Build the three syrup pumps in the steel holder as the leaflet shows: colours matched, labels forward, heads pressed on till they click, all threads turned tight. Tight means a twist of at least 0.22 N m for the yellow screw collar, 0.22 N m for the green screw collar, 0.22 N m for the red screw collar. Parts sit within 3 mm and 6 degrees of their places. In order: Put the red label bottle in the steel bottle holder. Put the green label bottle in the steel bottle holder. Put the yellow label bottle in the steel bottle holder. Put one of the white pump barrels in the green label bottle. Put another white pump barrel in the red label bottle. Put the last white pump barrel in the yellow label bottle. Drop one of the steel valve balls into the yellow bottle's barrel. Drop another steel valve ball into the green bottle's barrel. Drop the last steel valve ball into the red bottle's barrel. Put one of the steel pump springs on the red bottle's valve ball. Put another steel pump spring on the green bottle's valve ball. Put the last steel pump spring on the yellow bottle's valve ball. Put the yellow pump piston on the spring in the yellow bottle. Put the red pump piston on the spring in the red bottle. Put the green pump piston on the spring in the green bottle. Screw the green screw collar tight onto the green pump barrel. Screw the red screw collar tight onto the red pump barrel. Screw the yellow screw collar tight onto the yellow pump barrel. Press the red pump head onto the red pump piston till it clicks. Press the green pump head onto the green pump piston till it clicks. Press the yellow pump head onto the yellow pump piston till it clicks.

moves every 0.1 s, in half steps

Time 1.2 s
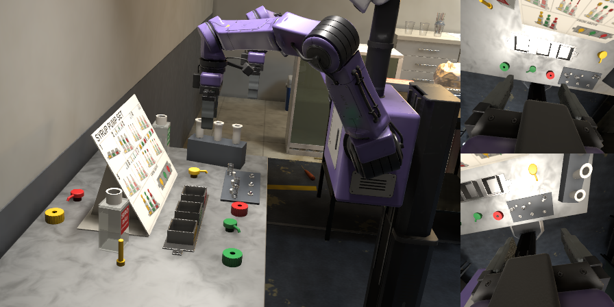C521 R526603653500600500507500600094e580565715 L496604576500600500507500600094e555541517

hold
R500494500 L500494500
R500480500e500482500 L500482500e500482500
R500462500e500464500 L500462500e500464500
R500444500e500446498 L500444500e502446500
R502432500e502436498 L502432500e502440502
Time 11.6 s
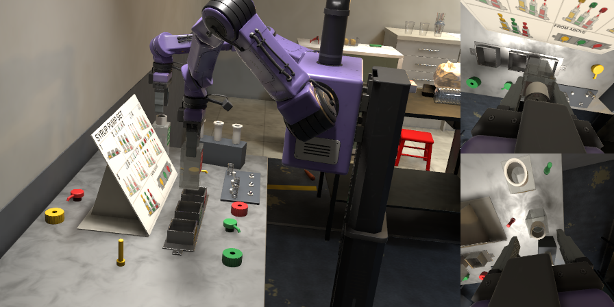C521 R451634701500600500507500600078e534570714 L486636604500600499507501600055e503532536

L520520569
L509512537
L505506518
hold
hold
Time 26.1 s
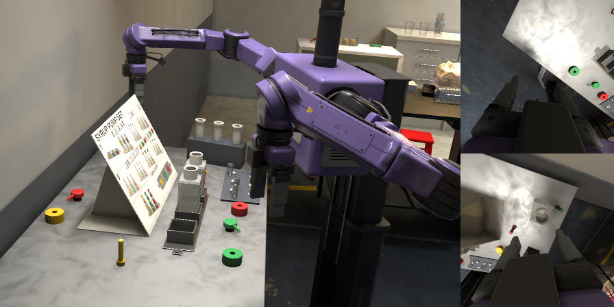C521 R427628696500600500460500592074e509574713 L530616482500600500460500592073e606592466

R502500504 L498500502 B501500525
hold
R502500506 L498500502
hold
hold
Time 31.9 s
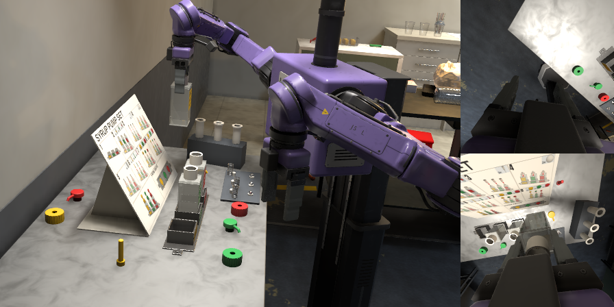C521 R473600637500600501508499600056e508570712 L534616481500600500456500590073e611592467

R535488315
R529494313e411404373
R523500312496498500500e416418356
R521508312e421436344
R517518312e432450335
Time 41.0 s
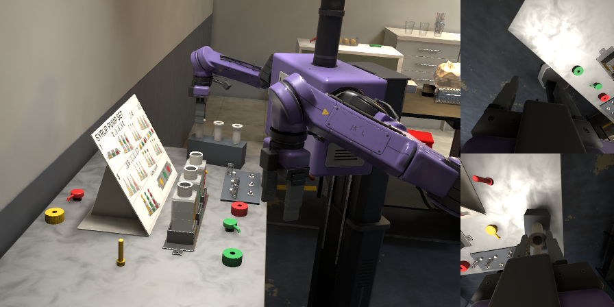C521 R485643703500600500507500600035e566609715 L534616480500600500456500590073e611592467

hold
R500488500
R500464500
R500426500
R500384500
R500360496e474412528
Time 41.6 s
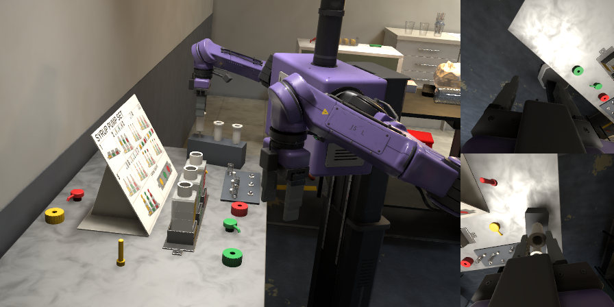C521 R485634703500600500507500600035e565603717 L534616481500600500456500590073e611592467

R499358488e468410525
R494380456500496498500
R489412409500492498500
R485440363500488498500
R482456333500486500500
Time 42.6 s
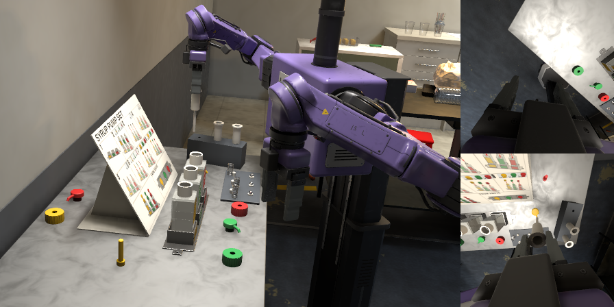C521 R482605658500600501494499600035e527580721 L534616481500600500456500590073e611592467

R509464315498484500500e300488408
R513464314498484500500e312476385
R519466316498484500500e337452367
R523472316498484500500e357446351
R523482314498484502500e376452338
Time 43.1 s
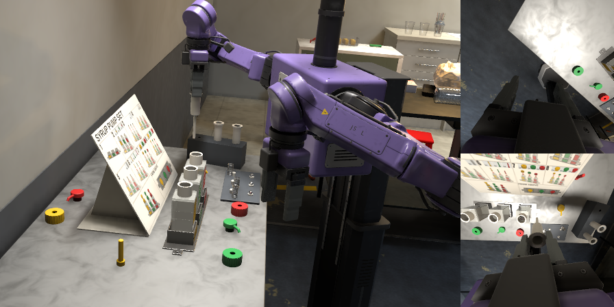C521 R484599622501600501483499599035e492575699 L534616480500600500456500590073e611592467

R519496316498484502500e394470328
R513512318498484502500e413486320
R505522337498486500500e435506341
R499526370
R497522412498494500500
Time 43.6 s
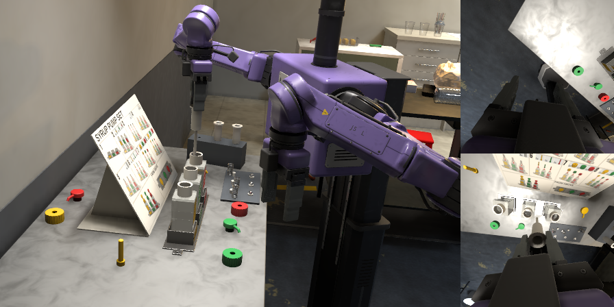C521 R486600589501600501474499596035e475572668 L534616480500600500456500590073e611592467

R496514450
R496508476
hold
hold
hold
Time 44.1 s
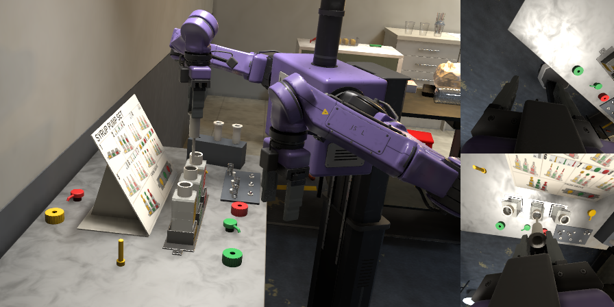C521 R486602583500600500472500596035e473573661 L534616480500600500456500590073e611592467

hold
hold
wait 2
R496522500
R494548500e494546504
R494584500498500500500
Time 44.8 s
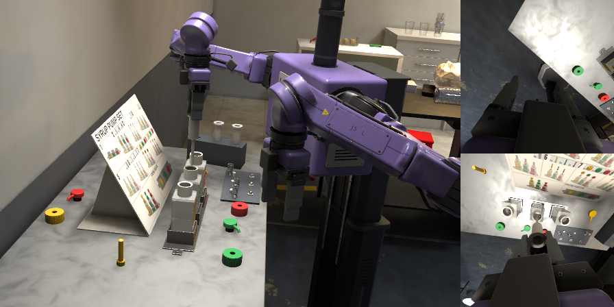C521 R485605583500600501472500596035e473575662 L534616480500600500456500590073e611592467

R496606500
R498610502e501588510
R500600502e504580504
R502584500e506570503
R500570500e506556505
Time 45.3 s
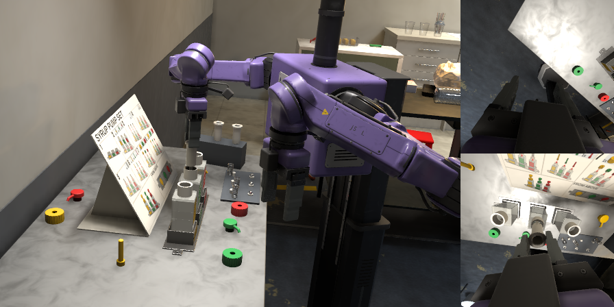C521 R485624583500600500472500596035e473591663 L534616480500600500456500590073e611592467

R500564500e508552503
R500562502e509548507
R500560500e510548503
R500554500e510542503
R500538500
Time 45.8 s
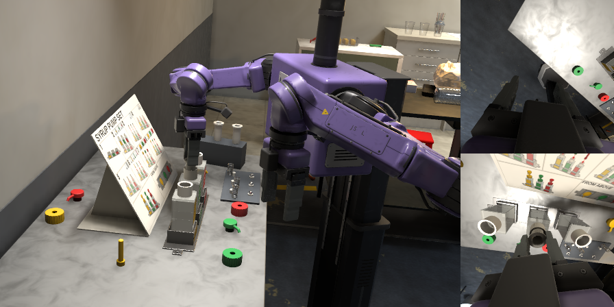C521 R485636583500600500473500596035e475600664 L534616480500600500456500590073e611592467

hold
hold
hold
hold
R500500500500500500517
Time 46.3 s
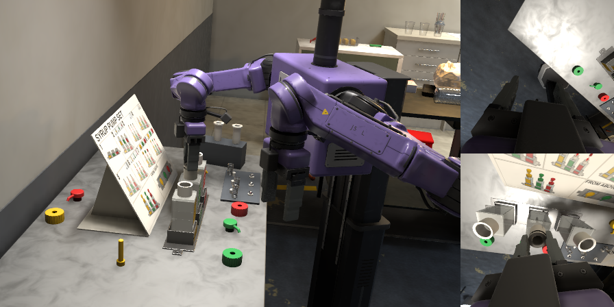C521 R485639583500600500472500596035e475602664 L534616480500600500456500590073e611592467

hold
hold
hold
R500496500
R500478504
R497456512
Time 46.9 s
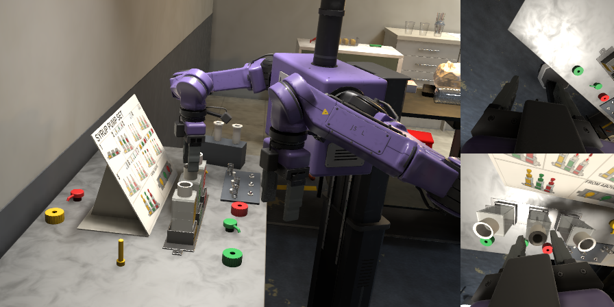C521 R485638583500600500472500596052e475602664 L534616480500600500456500590073e611592467

R487430543e499450538
R476414580e510440577
R468414619e529444614
R460424646e551452638
R457442662e572468647
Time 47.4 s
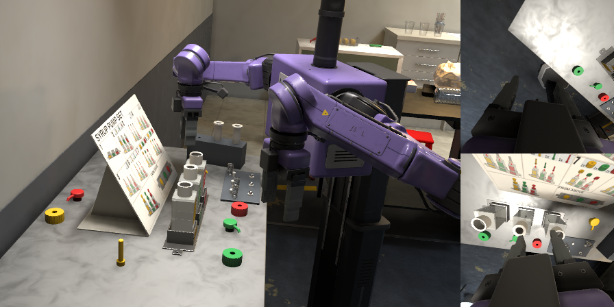C521 R480624598500600499472501596052e478592679 L534616480500600500456500590073e611592467

R454458670e592478647
R454480672
R454496674
R454520670
R457538660
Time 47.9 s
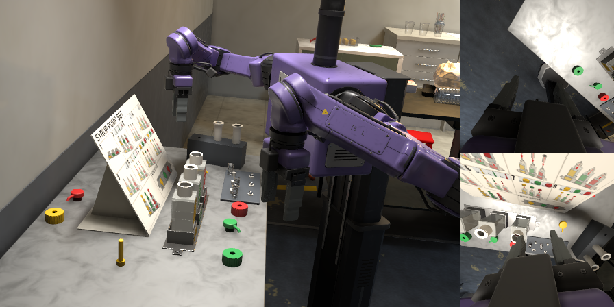C521 R471619630500600498472501596052e499588707 L534616480500600500456500590073e611592467

R466552627
R477554590
R488540549
R494524523
hold
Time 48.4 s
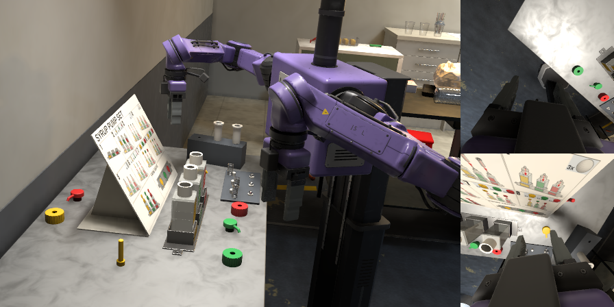C521 R467628648500600499472501596052e514584716 L534616480500600500456500590073e611592467

hold
hold
hold
B499500496
B494500483
B488500464
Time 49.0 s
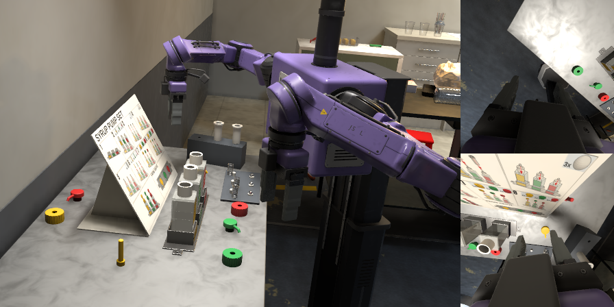C521 R467628649500600500473500596052e517584717 L533616481500600500457500590073e610592466

R502498506 L500498504 B483501447
B479501436
B477501431
B478501433
B481501440
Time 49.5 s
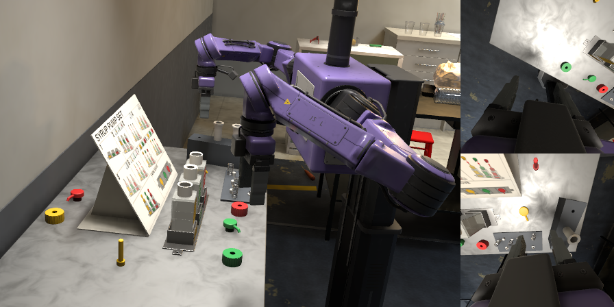C521 R492628675500600500495500600052e554584730 L519616496500600500477500597073e591591465

R500500498 B485501455
B491500473
R498500498
R496500496 L500502496
hold
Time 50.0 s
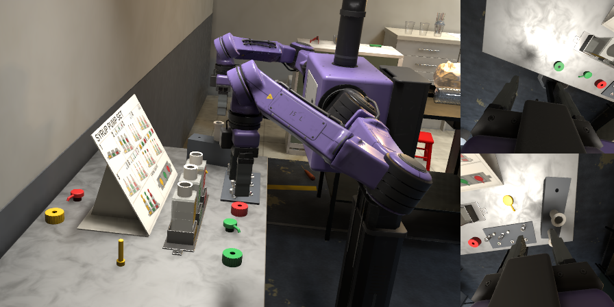C521 R503628683500600500504500600052e570584733 L515616503500600500486500599073e583591465

hold
R502500500
hold
hold
hold
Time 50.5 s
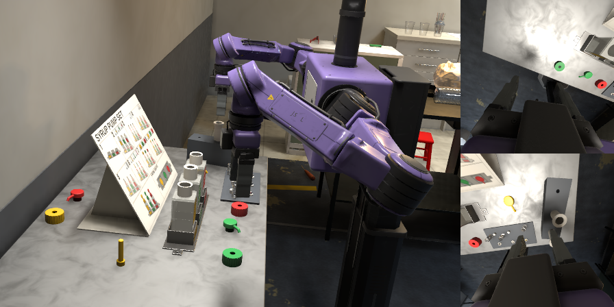C521 R503628683500600500504500600052e570584733 L515616503500600500486500599073e584592465

hold
hold
hold
R499502516500500500503
R499504534
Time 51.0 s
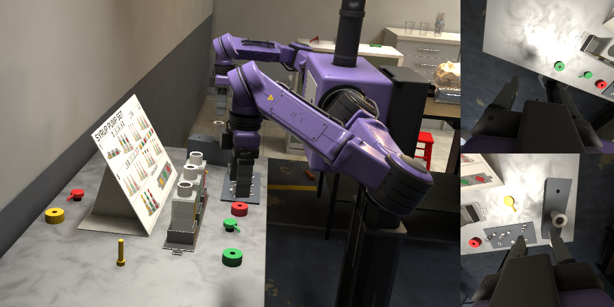C521 R503628683500600500504500600053e570584733 L515616502500600500486500599073e584592465

R497510562
R497516581
R496524575
R497528556
R499522532
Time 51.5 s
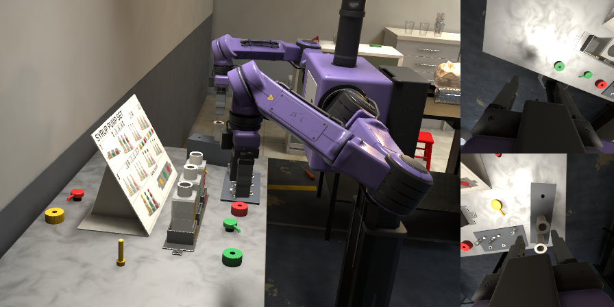C521 R502632695500600500504500600055e577581733 L515616503500600500486500599073e584592465

R499514516
R500506506
hold
hold
hold
hold
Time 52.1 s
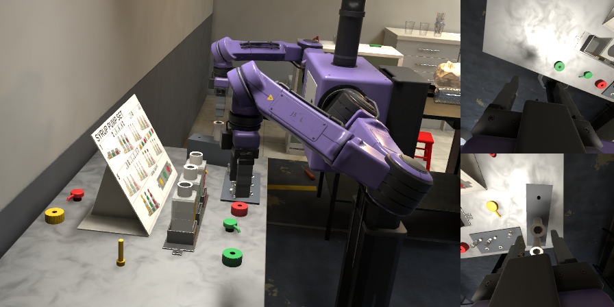C521 R502633697500600500504500600055e578581733 L515616502500600500486500599073e584592465

R498522502
R498544504
R498558504
R498554504
R500538502
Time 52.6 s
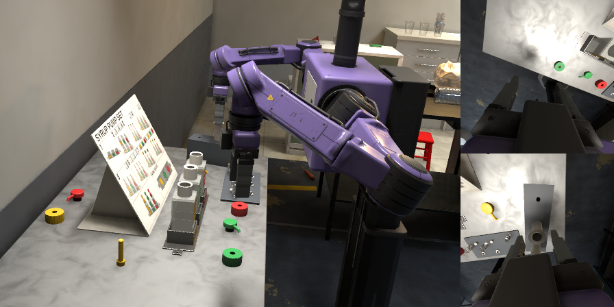C521 R502641698500600500504500600055e578581733 L515616503500600500486500599073e584592465

hold
hold
hold
hold
R500500500500500500460
R500500500500500500460
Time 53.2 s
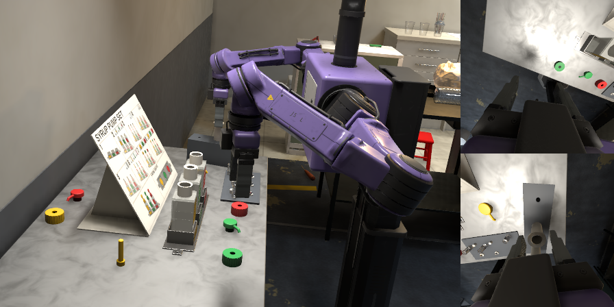C521 R502643698500600500504500600035e578582733 L515616502500600500486500599073e584592465

R500500500500500500465
hold
R500488500
R500466500
R500428500
R500386500
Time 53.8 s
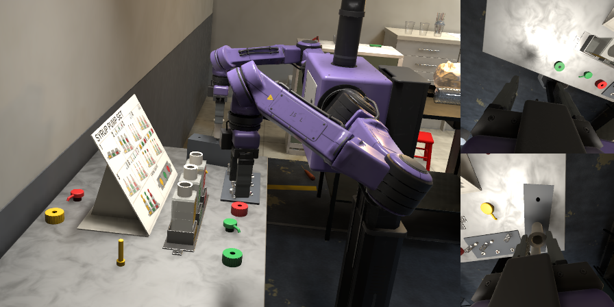C521 R502639698500600500504500600035e578581733 L515616503500600500486500599073e584592465

R502360494
R501352486
R503366458
R501386414
R500406374e386504485 Le498500500
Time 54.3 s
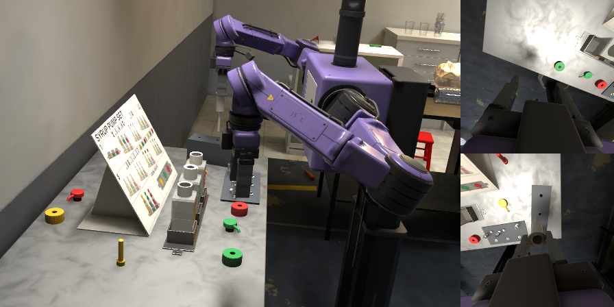C521 R502613693500600500504500600035e572582733 L515616503500600500486500599073e584592465

R497422344
R492434330
R486444325
R480454323
R471464322500500500500
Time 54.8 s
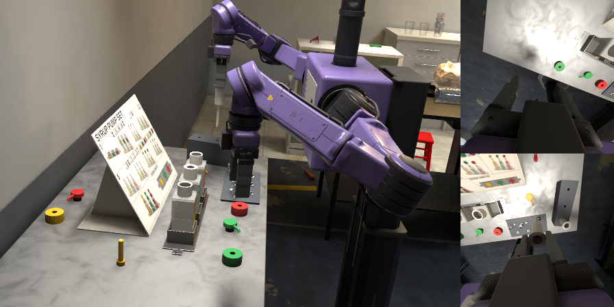C521 R500600662500600500504500600035e544578725 L515616502500600500486500599073e583592465

R463476322
R455488321e370464378
R449502324e381480367
R446518328e392498358
R453526347e415508372
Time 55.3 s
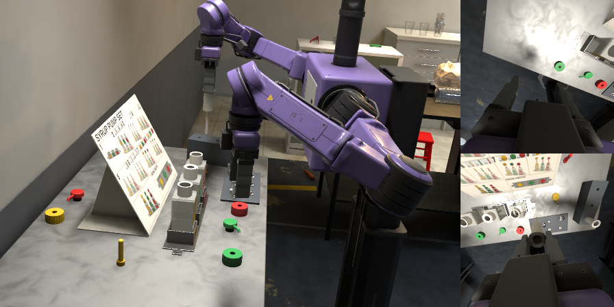C521 R492598628501600501504499600035e519570702 L515616502500600500486500599073e583592465

R468530378e439514397
R483524415e462516429
R494516450
R498510476
hold
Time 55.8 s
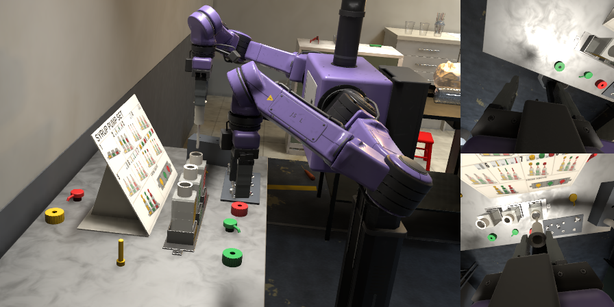C521 R488602611500600500504500600035e511572687 L515616502500600500486500599073e583592465

hold
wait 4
R500500500
hold
hold
R498522500
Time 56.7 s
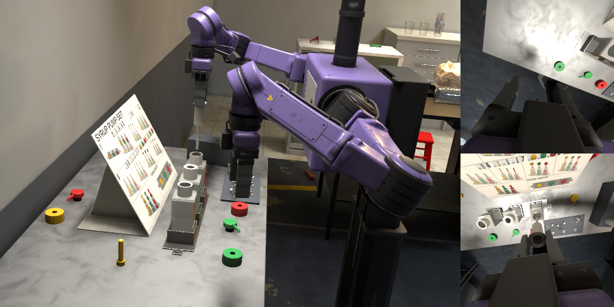C521 R488602610500600500504500600035e511573687 L515616502500600500486500599073e583592465

R496548500
R496584500e494566504
R498606500e495582506
R500608502e501588508
R500600502e505580508
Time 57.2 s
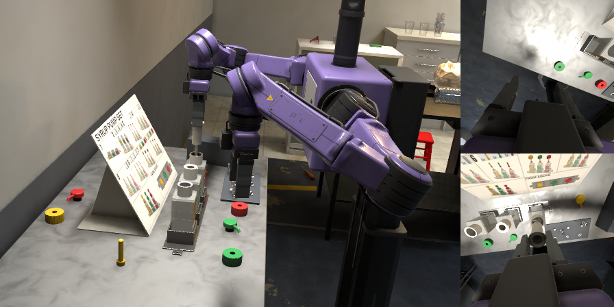C521 R487619611500600500504500600035e510584688 L515616502500600500486500599073e583592465

R500582500e504562504
R502572500e506554503
R502564500e506548502
R500562500e508548501
R500560500e508544501
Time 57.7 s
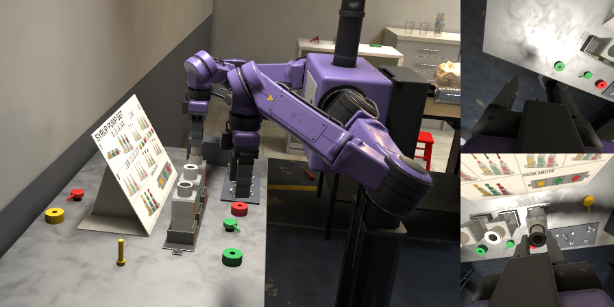C521 R487633611500600500504500600035e511595689 L515616502500600500486500599073e583592465

R500554500e508540499
R502538500
hold
hold
R500502500
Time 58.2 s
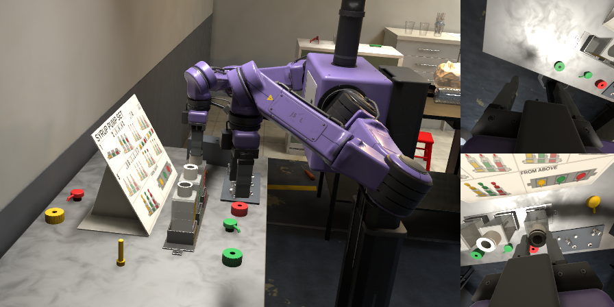C521 R487639610500600500504500600035e512600689 L515616502500600500486500599073e583592465

hold
hold
R500500500500500500517
hold
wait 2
R500488502
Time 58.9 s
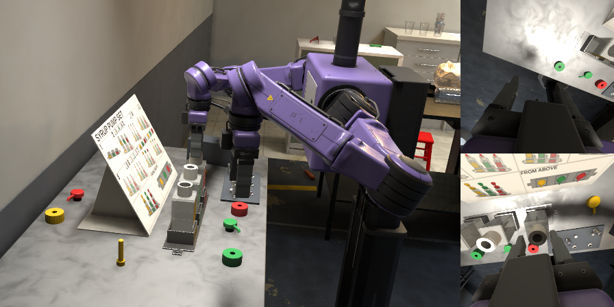C521 R487639610500600500504500600052e512600689 L515616502500600500486500599073e583592465

R502470504
R513442517e499458516
R531414538e509438541
R556402566e526430568
R578410594e548430594
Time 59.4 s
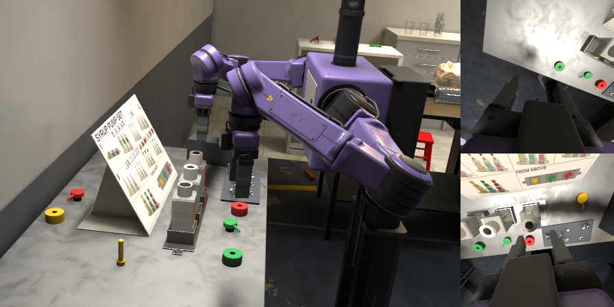C521 R491628615500600500504500600052e513592694 L515616502500600500486500599073e584592465

R593444611e569454609
R598486618e590484617
R589522603e591510601
R566546577e576530574
R540546547e552528546
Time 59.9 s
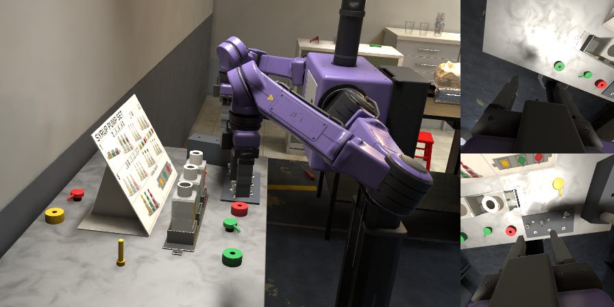C521 R508625636499600499504501600052e528589714 L515616503500600500486500599073e583592465

R520534522
hold
hold
hold
hold
hold
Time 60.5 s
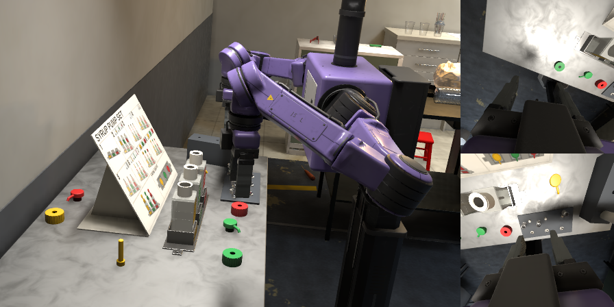C521 R510628638500600500504500600052e532591716 L515616502500600500486500599073e583592465

B499500494
B496500482
B493500468
R502498504 B491500454
L500498504 B489501443
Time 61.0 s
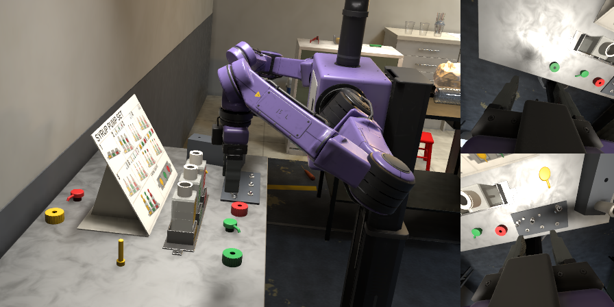C521 R517628645500600500513500599052e543591720 L509616510500600500496500600073e576592466

B487501433
R500500502 B485501426
B484501420
B483501416
B483501415
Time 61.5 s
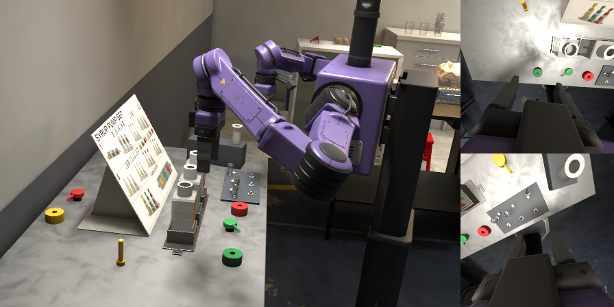C521 R539628663500600500538500592052e583591729 L496616534500600500522500598073e550592474

L500500502 B483501417
B484501421
B485501427
B486501435
L500500498 B488501446
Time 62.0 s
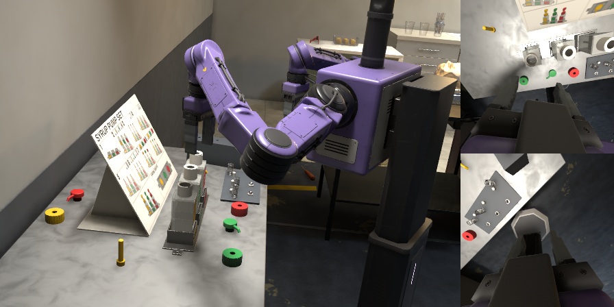C521 R564628674500600500560500580052e625591726 L491616560500600500545500589073e527592489

B491501458
B494500472
L498500498 B497500486
R496500498 L500500496
L500500496
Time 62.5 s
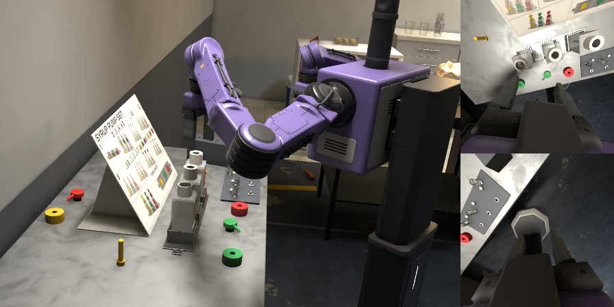C521 R572628675500600500566500575052e639591722 L490616567500600500552500586073e520592495

hold
hold
hold
hold
hold
R509480511 L504498522500500500480
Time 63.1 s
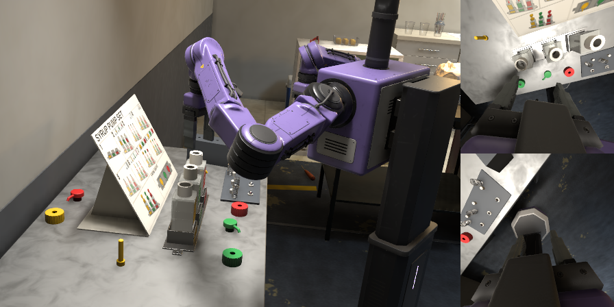C521 R571628675500600500566500575052e638591722 L491616567500600500552500586073e521592495

R522458524 L510494547500502500500
R542426553 L519490589500504500500
R564410575e598452492 L528488624500506500500
R582416600e629460479 L534488652500506500500
R591440607e638478469 L540490665502506500500
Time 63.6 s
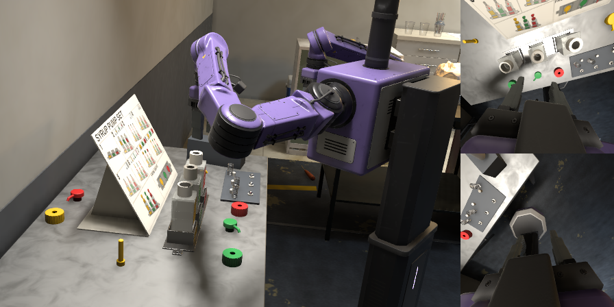C521 R579616685500600500566500575052e651584722 L494614583500600499553501585053e508582504

R580482594 L540496673502506500500
R560514569 L540500675502506500500
R535526539 L540504675502508500500
L538508675e450442671
L540512675504508500500e464460674
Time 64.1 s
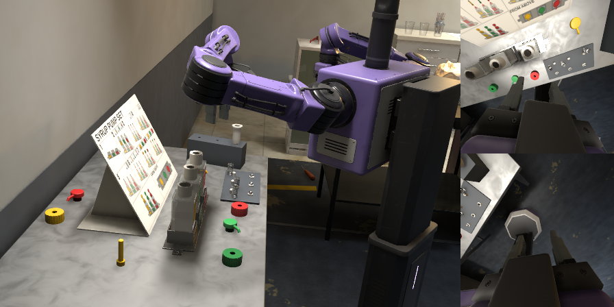C521 R590615698500600500566500575052e669583716 L501614616500600498557501582053e493565533

R502502502 L540514675504508502500e478474676
L540518675e494484677
L540522675504506502500e508494674
L540528675504506500500e522506673
L540532673504508500500e534518666
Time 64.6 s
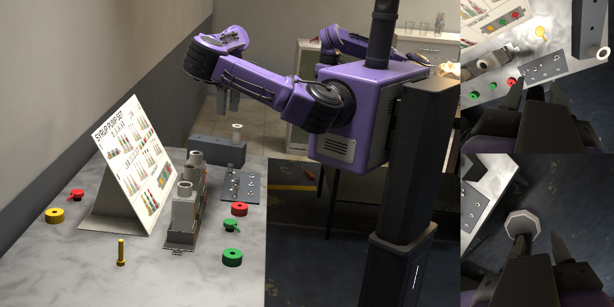C521 R591616698500600500566500575052e669583716 L508618649500600499560501580053e491561568

L540538671504508500500e548528665
L538544669504508500500e561538660
L538552665e575546652
L535558654502506502500e586552641
L528558620e575554610
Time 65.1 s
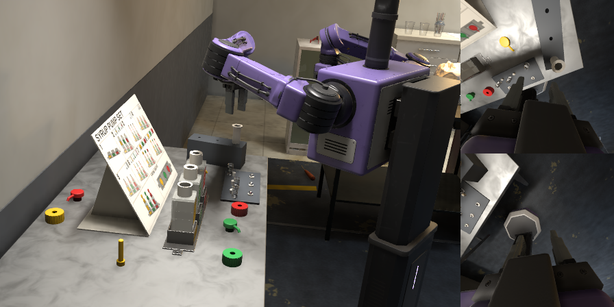C521 R591616698500600500566500575052e669584716 L516626682501600499564500577053e503568599

L519552585502504502500e558546574
L512536547e535528541
L504522524e518516519
hold
hold
